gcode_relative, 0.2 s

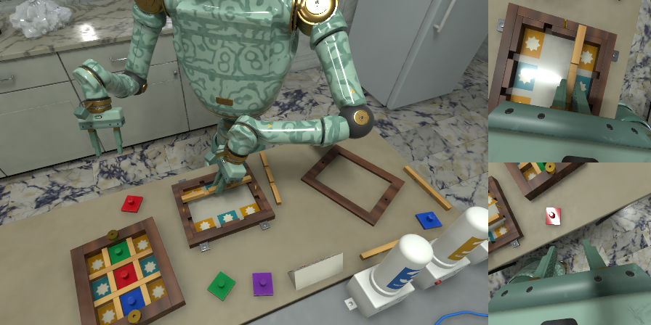R 440 -259 133, 39 16 -91, 42 -91 2, 50. L 414 63 44, 27 -33 -90, -78 -63 0, 13. Base. Camera 919 288 761, -65 -18 -74, -28 96 1

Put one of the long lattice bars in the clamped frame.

T2 G91 G1 X-0.6 Y-0.4 Z-1.8 A0.0 B0.0 C-0.6 S0.0
